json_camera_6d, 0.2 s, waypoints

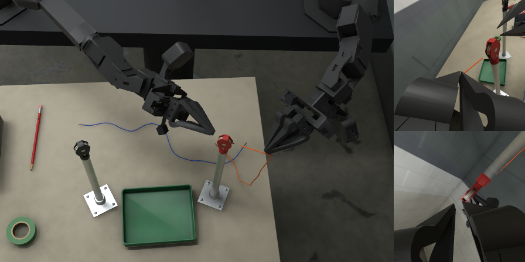R 21 -5 975, 80 49 -34, 39 0 92, 12. L 134 32 963, -67 73 10, -30 -40 87, 1. Camera 1178, 4 -45 -89
{"right": {"position": [0.021, -0.005, 0.975], "rotation": [-0.453, 0.870, 0.197, 0.395, -0.003, 0.919], "gripper": 0.012}, "left": {"position": [0.134, 0.032, 0.963], "rotation": [-0.675, -0.553, -0.488, -0.303, -0.396, 0.867], "gripper": 0.001}}

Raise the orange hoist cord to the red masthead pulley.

{"right": {"position": [0.021, -0.005, 0.975], "rotation": [-0.453, 0.869, 0.198, 0.394, -0.004, 0.919], "gripper": 0.012}, "left": {"position": [0.124, 0.030, 0.966], "rotation": [-0.679, -0.540, -0.497, -0.308, -0.405, 0.861], "gripper": 0.001}}
